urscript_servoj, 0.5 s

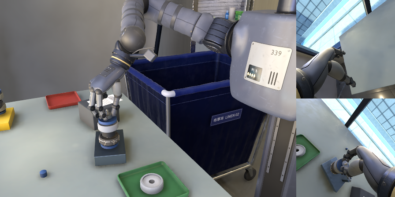R joints 122 51 -124 120 68 -55 70, 523 -189 143, 0 0 -100, 99 14 0, 18, tips 15 30 125, 24 62 125, 6 65 125, -10 43 56, -22 42 51. L joints 41 63 -5 122 67 -103 31, 466 363 229, 0 0 -100, -100 0 0, 96, tips 15 12 123, 21 -106 124, 4 -106 125, -13 -107 122, -28 -104 102. Torso joints 633. Base. Camera 764 430 465, -48 -79 -39, -85 52 -1
servoj([2.1357, 0.8884, -2.1682, 2.1004, 1.1805, -0.9676, 1.2134]) # right
rq_move(207) # right
set_thumb([0.015, 0.030, 0.125]) # right
set_index([0.024, 0.062, 0.125]) # right
set_middle([0.006, 0.065, 0.125]) # right
set_ring([-0.010, 0.043, 0.056]) # right
set_little([-0.022, 0.042, 0.051]) # right
servoj([0.7135, 1.1077, -0.0938, 2.1233, 1.1627, -1.7928, 0.5454]) # left
rq_move(0) # left
set_thumb([0.015, 0.012, 0.123]) # left
set_index([0.021, -0.106, 0.124]) # left
set_middle([0.004, -0.106, 0.125]) # left
set_ring([-0.013, -0.107, 0.122]) # left
set_little([-0.028, -0.104, 0.102]) # left
set_torso([0.633])
set_base([0.000, 0.000, 0.0000])

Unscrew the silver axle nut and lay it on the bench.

servoj([1.9546, 1.0117, -1.9797, 1.8900, 1.7975, -0.7933, -0.0931]) # right
rq_move(248) # right
set_thumb([0.010, 0.049, 0.118]) # right
set_index([0.023, 0.055, 0.123]) # right
set_middle([0.006, 0.056, 0.122]) # right
set_little([-0.021, 0.041, 0.051]) # right
servoj([0.7205, 1.1045, -0.1020, 2.1196, 1.1586, -1.7943, 0.5444]) # left
set_base([0.000, 0.000, -0.0003])
